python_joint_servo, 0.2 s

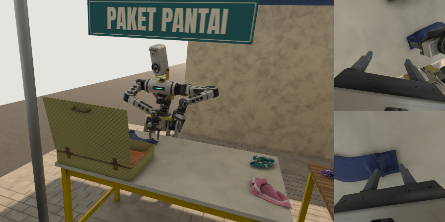R joints 80 -5 -108 76 84 -72 -103, 393 90 50, 0 0 -100, -11 99 0, 54. L joints 114 69 -124 117 97 -61 14, 403 265 173, 12 -22 -97, -50 -86 14, 90. Torso joints 453. Base. Camera 2054 746 808, -91 -31 -28, -34 94 6
right.servo_j([1.403, -0.087, -1.879, 1.321, 1.471, -1.250, -1.803])
right.gripper.move(0.054)
left.servo_j([1.984, 1.206, -2.168, 2.039, 1.689, -1.073, 0.242])
left.gripper.move(0.090)
torso.move(0.453)
base.move(0.000, 0.000, 0.000)

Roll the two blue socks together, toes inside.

right.servo_j([1.371, -0.118, -1.913, 1.264, 1.461, -1.211, -1.814])
left.servo_j([1.981, 1.206, -2.170, 2.038, 1.686, -1.069, 0.242])
torso.move(0.454)
